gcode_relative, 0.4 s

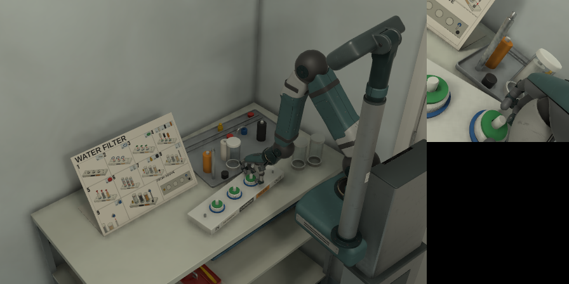R 460 103 47, 2 12 -99, 100 5 2, 30, tips 16 16 107, 16 78 108, 6 44 73. Base. Camera -696 1084 1378, 65 -46 -61, -58 -81 -1

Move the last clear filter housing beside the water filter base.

G91 G1 X0.1 Y0.1 Z14.9 A0.0 B0.0 C0.0 S30.5
M100 (middle) 0.0 -0.1 1.0
